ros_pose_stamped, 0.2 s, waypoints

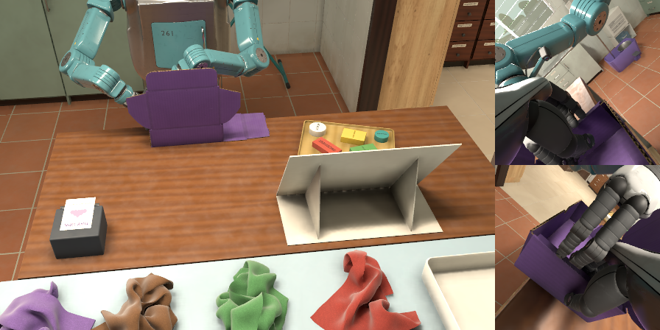R 543 -114 880, 0 4 -100, 2 100 4, 10, tips 15 37 123, 21 61 125, 4 62 126. L 495 -91 924, 2 -21 -98, -1 98 -21, 24, tips 15 -27 124, 21 -69 126, 4 -63 123. Base. Camera 1976 26 1866, -77 10 -63, 13 99 0
right_pose: {position: {x: 0.5426, y: -0.1142, z: 0.8799}, orientation: {x: -0.009, y: -1.000, z: -0.020, w: 0.002}}
right_gripper: {position: 0.0097}
right_thumb: {thumb_x: 0.0146, thumb_y: 0.0366, thumb_z: 0.1235}
right_index: {index_x: 0.0211, index_y: 0.0611, index_z: 0.1250}
right_middle: {middle_x: 0.0035, middle_y: 0.0617, middle_z: 0.1260}
left_pose: {position: {x: 0.4950, y: -0.0907, z: 0.9243}, orientation: {x: -0.004, y: 0.994, z: -0.106, w: 0.008}}
left_gripper: {position: 0.0239}
left_thumb: {thumb_x: 0.0154, thumb_y: -0.0271, thumb_z: 0.1241}
left_index: {index_x: 0.0213, index_y: -0.0685, index_z: 0.1257}
left_middle: {middle_x: 0.0043, middle_y: -0.0634, middle_z: 0.1234}
base: {forward: 0.0000, left: 0.0000, turn_left: 0.000}

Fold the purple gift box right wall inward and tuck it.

right_pose: {position: {x: 0.5442, y: -0.1147, z: 0.8791}, orientation: {x: -0.009, y: -1.000, z: -0.020, w: 0.003}}
right_gripper: {position: 0.0159}
right_thumb: {thumb_x: 0.0147, thumb_y: 0.0344, thumb_z: 0.1235}
right_index: {index_x: 0.0212, index_y: 0.0636, index_z: 0.1251}
right_middle: {middle_x: 0.0035, middle_y: 0.0646, middle_z: 0.1261}
left_pose: {position: {x: 0.4944, y: -0.0872, z: 0.9041}, orientation: {x: -0.005, y: 0.996, z: -0.086, w: 0.000}}
left_gripper: {position: 0.0260}
left_thumb: {thumb_x: 0.0155, thumb_y: -0.0269, thumb_z: 0.1241}
left_index: {index_x: 0.0212, index_y: -0.0610, index_z: 0.1241}
left_middle: {middle_x: 0.0042, middle_y: -0.0739, middle_z: 0.1293}
